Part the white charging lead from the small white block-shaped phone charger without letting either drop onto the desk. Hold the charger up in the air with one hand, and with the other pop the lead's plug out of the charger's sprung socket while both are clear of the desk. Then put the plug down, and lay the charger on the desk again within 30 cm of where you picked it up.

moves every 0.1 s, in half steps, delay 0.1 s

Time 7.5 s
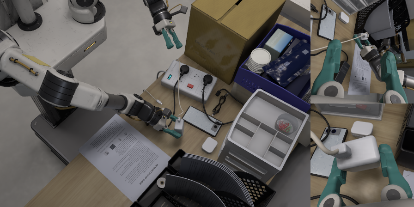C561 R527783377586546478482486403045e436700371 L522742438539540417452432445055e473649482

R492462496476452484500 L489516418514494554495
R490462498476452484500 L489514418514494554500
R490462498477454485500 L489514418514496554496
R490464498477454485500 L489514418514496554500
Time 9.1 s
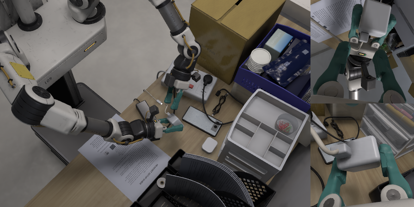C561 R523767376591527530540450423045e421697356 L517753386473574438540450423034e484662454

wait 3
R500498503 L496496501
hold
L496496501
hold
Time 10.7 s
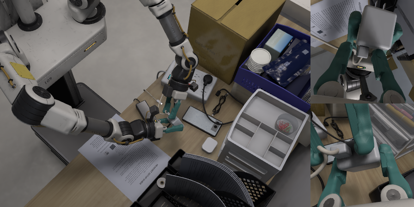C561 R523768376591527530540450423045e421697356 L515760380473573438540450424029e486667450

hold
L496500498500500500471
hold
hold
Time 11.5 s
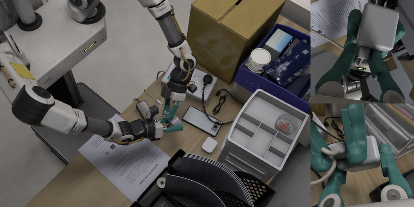C561 R524768376591527531541450423045e421697356 L514761379474573437540449424014e486667449

R500498500 L496496501
R503502500 L494492502
R504506499 L490488503
R505510496 L487484506
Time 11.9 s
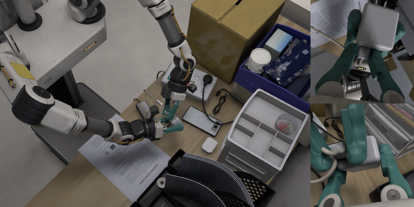C561 R524767376591527531541450423045e421697356 L514760379474573437540449424014e486667449

R506510498499502498500 L487482506
R503504500 L492486506
R502502499 L493490504
L494492502e502500506
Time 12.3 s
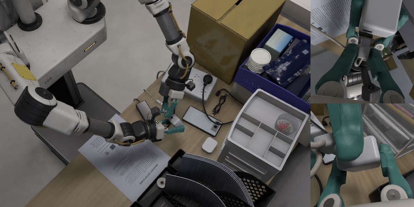C561 R525769376592527530540450423045e422699357 L512758380474573437541449424014e484665450

hold
R498500501
hold
R498498501
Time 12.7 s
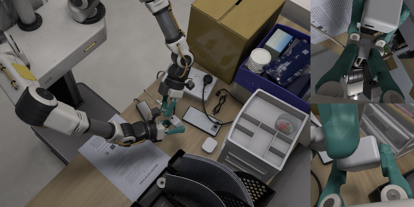C561 R525770375592527530540450423045e422700357 L512757380474573437541450424014e484664451

hold
R489494499497498500500 L499492506500504497500
R474492493490494501500 L503482516502510490500
R457490489481488503500 L506480526503518482500
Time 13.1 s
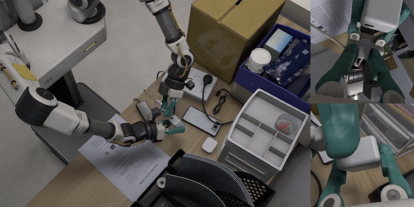C561 R525770375591527530540450424045e422700357 L512757380474574438540449423014e484664452

R450488487471482503500 L505490535504524473500
R449492488463478502500 L502508537506532466500
R457498492459474503500 L500528534506536461500
R464504494454472504500 L497546534506538461500
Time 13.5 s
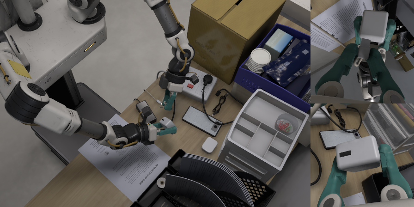C561 R516768373588534534548438438045e418692356 L513755386477579443519446418014e481660453

R468506496454472504500 L496554532506536461500
R469508497454472504500 L494556534506536461500
R469508497454472504500 L494554534507538458500
R471506496453472506500 L494554534507538458500
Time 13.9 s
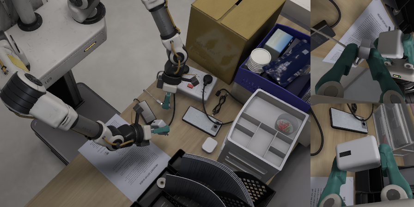C561 R509770372580547537559425469045e418684359 L513765392486586452483450415014e482661453

R471506496454472504500 L494554534507536458500
R472508495454472504500 L494554534507538458500
R471508496454472504500e500476516 L496554532505538459500
R471508496454472504500e500476516 L496554532506538461500
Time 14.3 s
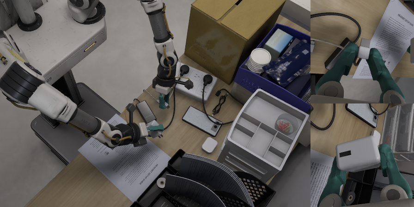C561 R504771370571561534564423505045e419678363 L512776398499591457449463422014e486664455

R472506495454474504500e498476517 L494554534506536461500
R472506495454472504500e500478518 L494556531506536461500e554556546
R471508496454472504500e497480515 L496556527505534462500e555568550
R472506495454472504500e496482511 L498554520504530468500e551574546
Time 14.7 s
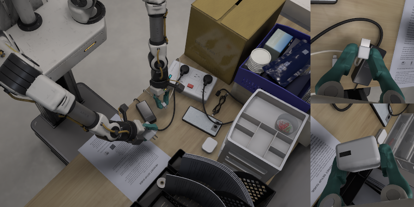C561 R499773369563573526561432540045e418673366 L512788405513591460424483438014e495672462

R472506495454474504500 L499552511502522475500e542574535
R472506495457476505500 L501548504501512486500e531568521
R475506495464480504500 L503546497501506492500
R481504495474484503500 L502538493500502497500
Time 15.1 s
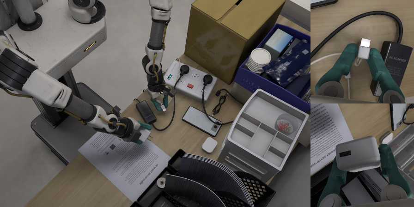C561 R493775368557581513553451569045e415670366 L512799407522589459413499451014e504686469

R487502497483490501500 L502532493
R492500499490494501500 L500520497500500500515
L500508500
hold
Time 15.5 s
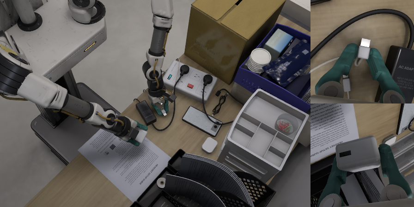C561 R491775367555583506547462580045e413671363 L512805406523588459413500451014e506693468

hold
hold
hold
hold
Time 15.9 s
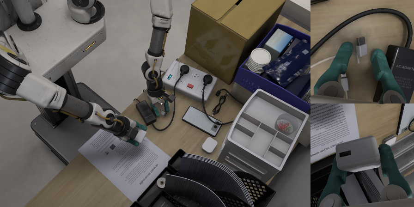C561 R491775367555583506547462580045e413671364 L512805405523588459412501452027e506693468

hold
hold
hold
R501500502
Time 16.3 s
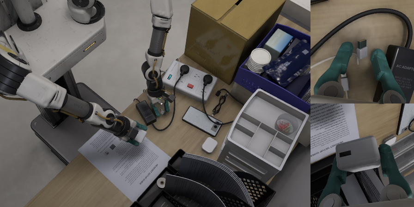C561 R491775367555583506547462580045e413671364 L512805405523588459412501452027e506693468

hold
hold
R500498503
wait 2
R516508507493496501500 L502488506
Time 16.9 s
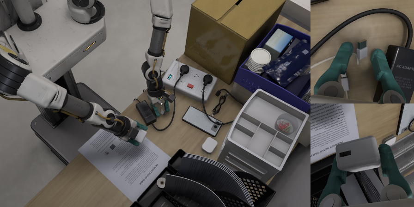C561 R491775367555583506547462580045e413671364 L512805406523588459412501452027e506693468

R536518515486492502500 L502464509
R557528525478488502500 L496434514
R570534530473484502500 L494412524
R581542534467480501500 L490406547e462410548
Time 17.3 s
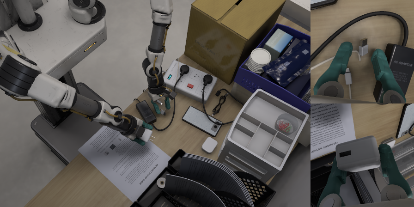C561 R497779369554584503544469584045e419675365 L512799407523588459413500451029e504686469

R586546535466480503500e589552569 L491414570e461422575
R584546534469482503500e584554576 L493426589498500501500e456436597
R573544531473484502500e566558567 L496434598497500500500e447444602
R551544520480488501500 L495438600e433446598
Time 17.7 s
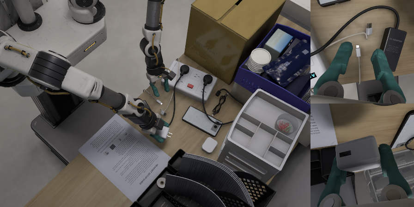C561 R514788376553585492533489594045e435685377 L511782419523588459413500451029e496670483

R530544511487492500500 L493438597e419444584
R513542503 L492444587
R503544500 L493452576497500500500
R500540500 L493466558
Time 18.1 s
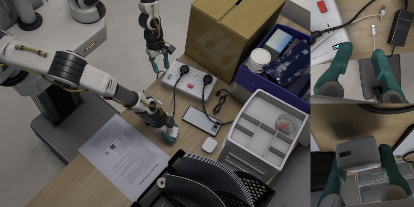C561 R521797379552584487527498596045e442695383 L510770438524588458413500451029e481659499

R497532500 L496478539
R497516500 L498488520
R499506498
hold
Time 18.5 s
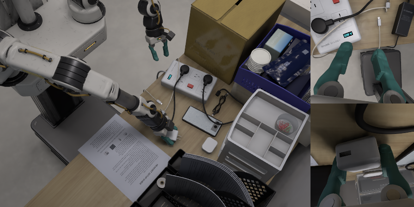C561 R521804379553584487527498596045e443701383 L510765446524587457413500451029e472654502

R497502500500500500500
hold
hold
hold
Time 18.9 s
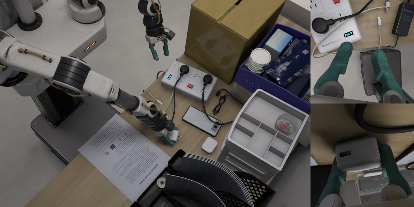C561 R522804379553584487527499596045e443701383 L510765446523587457413500451029e472654502

hold
hold
hold
hold
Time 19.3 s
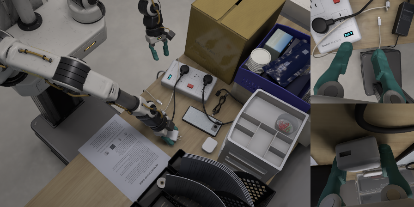C561 R522804379553584487527499596045e443701383 L510765446523587457413500451029e472654502

hold
R494502499500500500519
hold
hold
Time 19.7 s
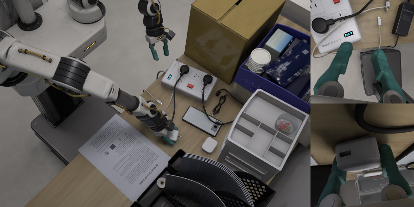C561 R522804379553584487527499596045e443701383 L510765446523587457413500451029e472654502

hold
hold
hold
R496492501
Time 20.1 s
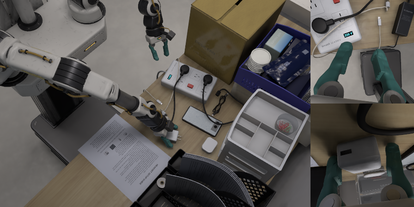C561 R521805378553584487527499596065e443701383 L510765446523587457413500451029e471654502

R491476502
R485456504
R474434506
R464420510 L497498500
